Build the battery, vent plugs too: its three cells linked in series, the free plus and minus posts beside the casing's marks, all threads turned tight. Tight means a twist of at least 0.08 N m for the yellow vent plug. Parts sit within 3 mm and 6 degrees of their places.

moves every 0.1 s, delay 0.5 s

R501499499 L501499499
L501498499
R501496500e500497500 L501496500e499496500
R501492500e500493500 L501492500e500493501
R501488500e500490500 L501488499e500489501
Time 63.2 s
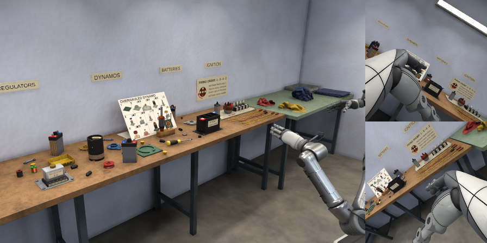C517 R760629732414534461463513592104t509490633i525612635m507613635r489613631e872671729 L633629615508516598591539486104t509510633i525388635m506387635r489387631e685697516

R502486499e500487500 L501485499e500486500
R502483499e500484500 L501482499e500483500
R501479499e500480500 L501479500e500480500
R501476499e499477501 L501476500e499477500
R501473500e499475502 L501473500e497475500
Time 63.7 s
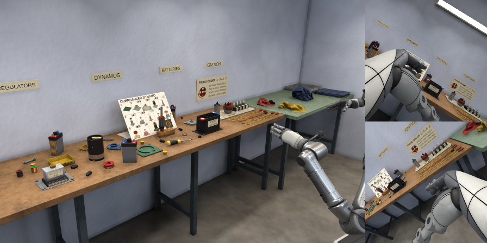C517 R760627732415534461463513592104t509490633i525612635m507613635r489613631e872670729 L633627615508516598591539486104t509510633i525388635m506387635r489387631e684695516

R501473500e499475502 L501473499e497475500
R501475499e499477501 L502474499e498476500
R501477499e499479500 L502477499e500478500
R501477499e499478500 L501477500e500477500
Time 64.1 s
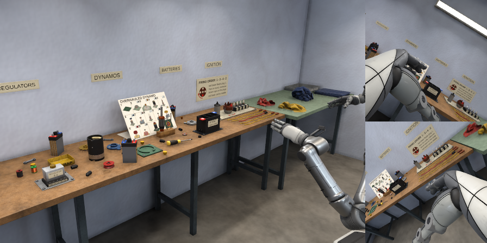C517 R760620732415534461463513592104t509490633i525612635m507613635r489613631e872663729 L633620615508516598591539486104t509510633i525388635m506387635r489387631e684688516

R501477500e500478500 L501477500e500477500
R501477499e500478500 L501477499e499478500
R502478499e500480500 L501478499e500480500
R502478499e500479500 L501478499e499479500
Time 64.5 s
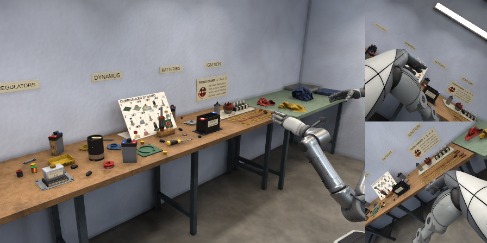C517 R760609732415534461464513592104t509490633i525612635m507613635r489613631e872652730 L633609615508516598591539486104t509510633i525388635m506387635r489387631e683678516

R501478500e499480500 L501478500e499479500
R501479500e499480500 L501478499e500479501
R501478499e500479500 L501477499e500478501
R501478499e500479500 L502477499e500478500
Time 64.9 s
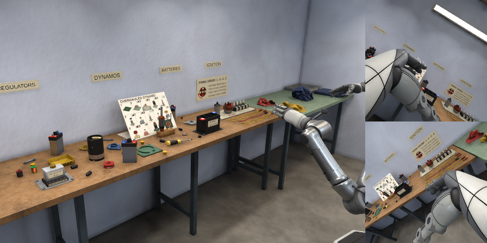C517 R760600732415534461464513592104t509490633i525612635m507613635r489613631e872643730 L633600615508516598591539486104t509510633i525388635m506387635r489387631e684669516

R501478499e500479500 L502478500e500479500
R501477499e499478500 L501477500e499478500
R502477499e500478500 L501477499e499478500
R502478500e500479500 L501478499e499479500
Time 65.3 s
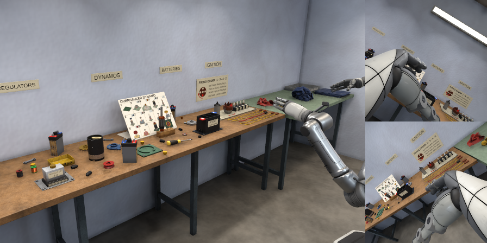C517 R760591732415534461464513592104t509490633i525612635m507613635r489613631e872634730 L633591615508516598591539486104t509510633i525388635m506387635r489387631e683660516

R501479500e499480500 L502479499e500480500
R501479499e499480500 L502478500e500479501
R501477499e499479500 L501477500e499477501
R502477499e500479500 L501477499e500478501
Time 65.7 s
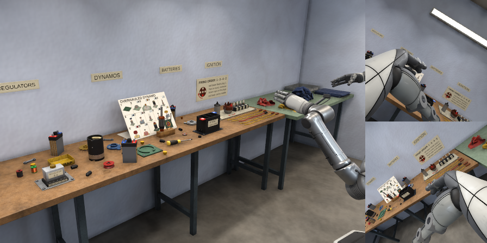C517 R760582732415534461463513592104t509490633i525612635m507613635r489613631e872625730 L633582615508516598591539486104t509510633i525388635m506387635r489387631e684651516

R502477499e500478500 L501477499e500478500
R501477499e500478500 L502476499e499477500
R501478500e500479500 L502478499e499478500
R501478500e499479500 L501478499e499479500
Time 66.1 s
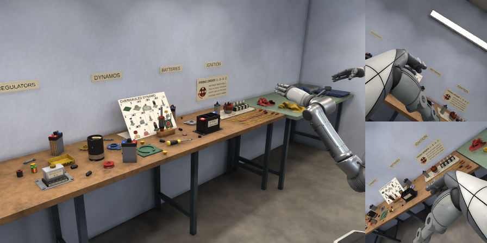C517 R760573732415534461463513592104t509490633i525612635m507613635r489613631e872616730 L633573615508516598591539486104t509510633i525388635m506387635r489387631e684642516

R502479499e500481500 L501479500e500480501
R502477499e499479500 L501477500e499478501
R501478499e500479500 L502477499e500478500
R501477499e500478500 L502476499e499477500
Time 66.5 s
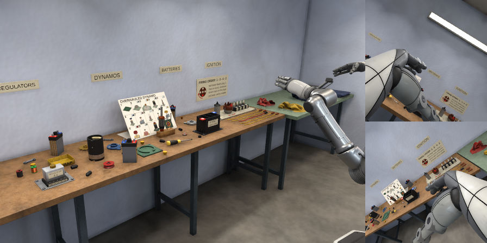C517 R760564732415534461463513592104t509490633i525612635m507613635r489613631e872607730 L633564615508516598591539486104t509510633i525388635m506387635r489387631e684633516

R501478499e500479500 L501477499e499478500
R502478500e499479500 L501478499e499478501
R502478500e499480500 L501479499e500479500
R502477499e499479500 L502478500e499478500
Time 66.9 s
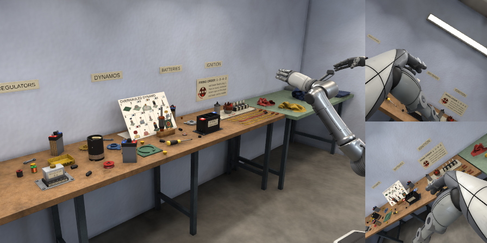C517 R760555732415534461464513592104t509490633i525612635m507613635r489613631e872598730 L633555615508516598591539486104t509510633i525388635m506387635r489387631e684624516

R501478499e500479500 L502477500e499478501
R501480499e500480499 L502479499e500480501
R501482499e500482499 L501481499e502482501
R502485499e501485498 L501485499e503484501
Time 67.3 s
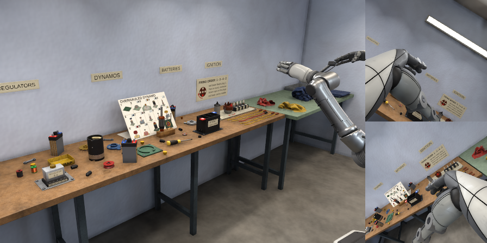C517 R760546732415534461464513592104t509490633i525612635m507613635r489613631e872589730 L633546615508516598591539486104t509510633i525388635m506387635r489387631e684615516

R502488500e501489499 L501488499e501488501
R502492500e500493500 L502492499e500493501
Le499496500
hold
